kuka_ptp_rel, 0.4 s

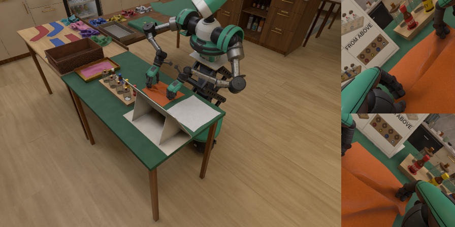R joints 75 49 -87 120 34 -70 71, 483 -87 839, 2 1 -100, 99 16 2, 69, tips 15 4 125, 24 88 126, 6 88 126, -10 40 65, -21 39 59. L joints 42 43 -51 121 25 -79 51, 477 106 834, 1 0 -100, -99 14 -1, 7, tips 15 -35 124, 24 -56 125, 6 -58 125, -10 -40 65, -21 -40 58. Torso joints 232. Base. Camera 1266 962 1792, -49 -53 -69, -75 66 2

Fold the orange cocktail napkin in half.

R: PTP_REL {A1 -0.99, A2 1.53, A3 -0.23, A4 3.77, A5 -5.32, A6 -0.56, A7 3.00}
R: GRIP(79.3)
R: SET_index({index_x 0.1, index_y -1.6, index_z 0.6})
R: SET_middle({middle_x 0.1, middle_y -0.1, middle_z -0.1})
L: GRIP(8.6)
